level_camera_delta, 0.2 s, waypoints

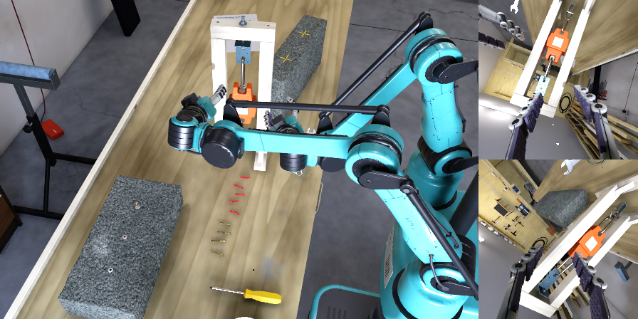R 120 992 1069, -7 27 96, -82 53 -21, 63. L -79 889 1012, 19 37 91, -86 52 -4, 64. Camera 1328, 0 75 66, 100 0 0

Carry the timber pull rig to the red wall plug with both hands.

R475475520517525550500 L490520570495518554500
